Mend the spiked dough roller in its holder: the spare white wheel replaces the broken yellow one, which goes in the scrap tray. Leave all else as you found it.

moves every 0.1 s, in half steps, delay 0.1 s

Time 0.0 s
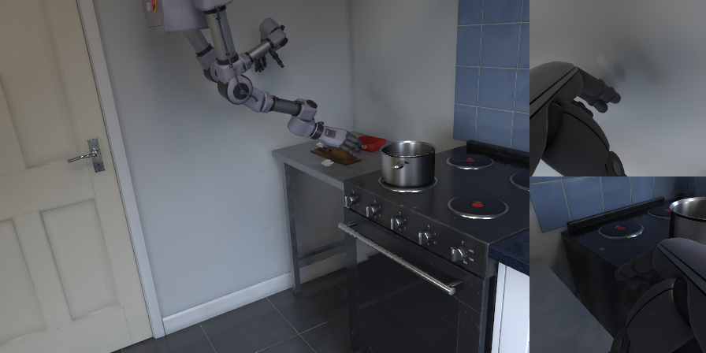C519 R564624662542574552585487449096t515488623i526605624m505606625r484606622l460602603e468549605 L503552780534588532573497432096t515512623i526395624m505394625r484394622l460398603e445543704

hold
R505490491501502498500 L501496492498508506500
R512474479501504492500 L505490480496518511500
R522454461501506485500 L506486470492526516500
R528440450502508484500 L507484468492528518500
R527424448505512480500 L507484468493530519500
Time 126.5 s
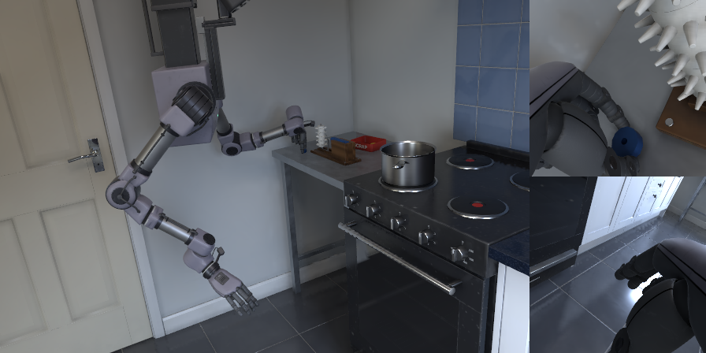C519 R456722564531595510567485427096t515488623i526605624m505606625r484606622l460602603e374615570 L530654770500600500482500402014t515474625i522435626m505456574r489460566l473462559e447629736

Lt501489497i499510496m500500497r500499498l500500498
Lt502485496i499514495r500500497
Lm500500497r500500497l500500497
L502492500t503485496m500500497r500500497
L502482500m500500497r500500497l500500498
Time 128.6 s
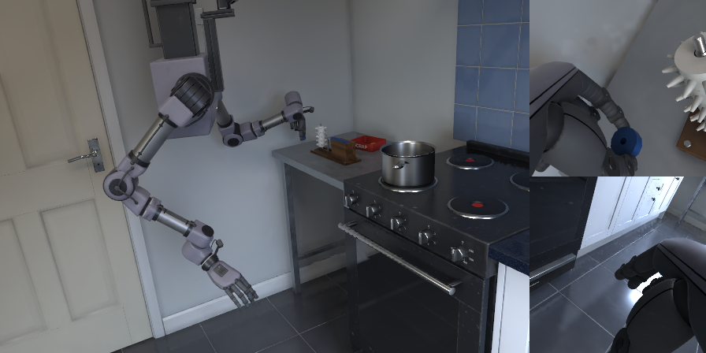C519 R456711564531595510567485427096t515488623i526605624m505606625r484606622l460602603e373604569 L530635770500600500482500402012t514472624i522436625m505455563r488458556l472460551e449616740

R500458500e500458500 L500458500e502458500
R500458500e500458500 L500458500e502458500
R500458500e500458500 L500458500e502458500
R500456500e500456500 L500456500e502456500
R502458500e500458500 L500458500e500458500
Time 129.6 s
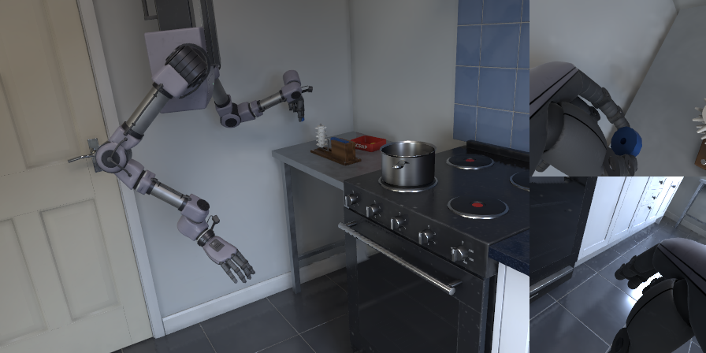C519 R456689564531595510567485427096t515488623i526605624m505606625r484606622l460602603e373582569 L530612770500600500482500402012t515473624i522436625m505455563r488457556l472460551e449593740

R500462500e502458502 L500462500e500458498
R500472500e507466505 L500472500e499462494
R500484500e504480504 L500486500e500478496
L500496500
R500500500
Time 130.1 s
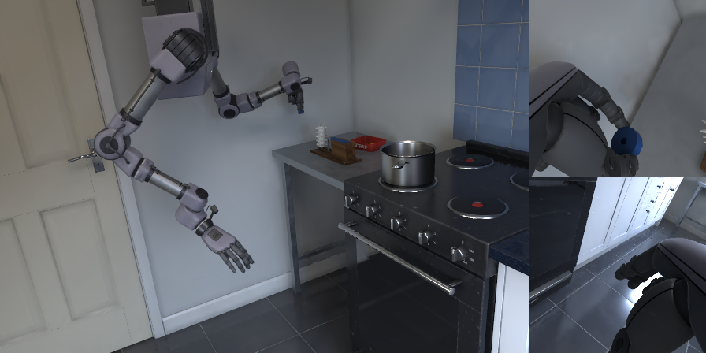C519 R456682564531595510567485427096t515488623i526605624m505606625r484606622l460602603e374575570 L530605770500600500482500402012t515473624i522436625m505455563r488457556l472459551e449586739

hold
hold
L502500500500496500500
L516504497500484500500
L533508491500472500500
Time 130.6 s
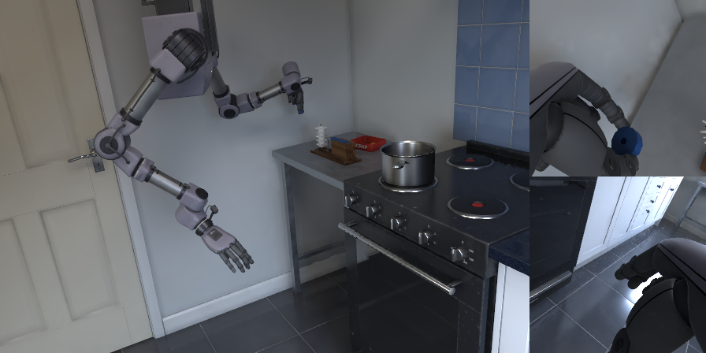C519 R455682565531595510567485427096t515488623i526605624m505606625r484606622l460602603e374575570 L531606770500600500487500401012t515473624i522436625m505455563r488457556l472459551e451587737

L545510484500466500500
L545512484500462502500
L545512486500460502500
L547512486500462500500
L545512486500462500500
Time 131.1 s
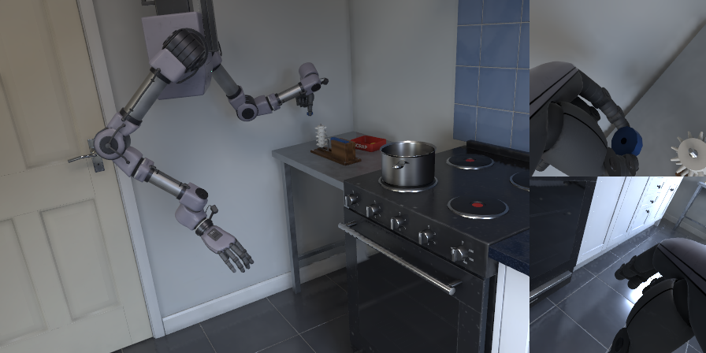C519 R456682564531595509567485427096t515488623i526605624m505606625r484606622l460602603e374575570 L543609766500600499520499402012t515473624i522436625m505455563r488457556l472459551e473587722

L543512486500462500500
L539510488502466500500
L533508489502472500500
L520504494500484500500
L506500497500494500500
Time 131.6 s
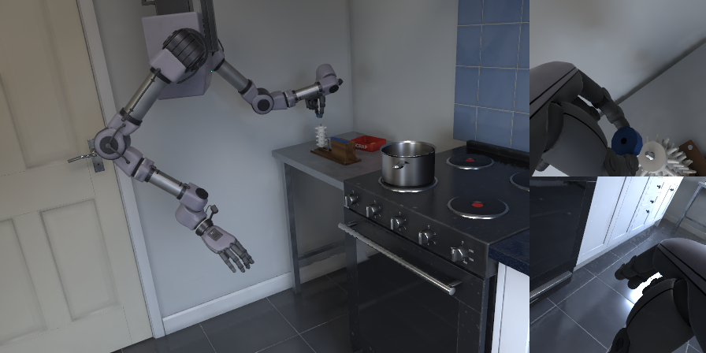C519 R456682564531595509567485427096t515488623i526605624m505606625r484606622l460602603e374575570 L552611763500600500546500411012t515473624i522436625m505455563r488457556l472459551e488579715

hold
hold
L502512500
L502524502
L500528500
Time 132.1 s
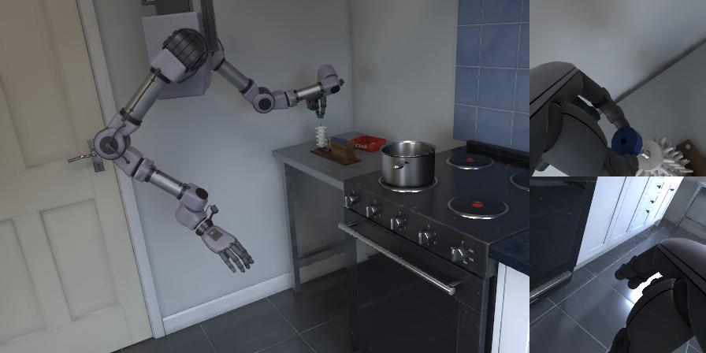C519 R456682564531595510567485427096t515488623i526605624m505606625r484606622l460602603e374575570 L552614763500600500546500411012t515473624i522436625m505455563r488457556l472459551e488580714

L500522500
L500516500
L500512500
L500510500
L500508500
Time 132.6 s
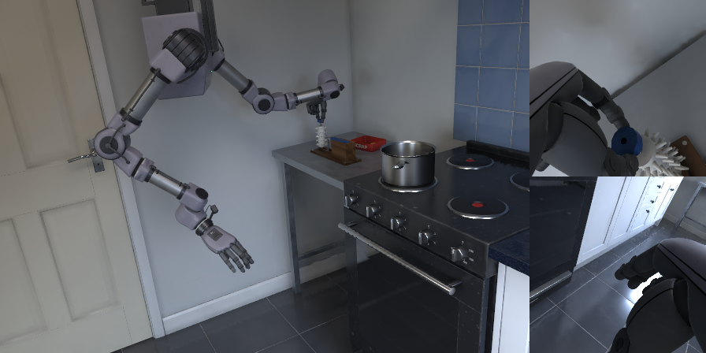C519 R456682564531595510567485427096t515488623i526605624m505606625r484606622l460602603e374575570 L552618763500600500546500411012t515473624i522436625m505455563r488457556l472459551e487580714

hold
hold
hold
L500506500t502483496i499516495
L500510500t502483495i499517494
hold
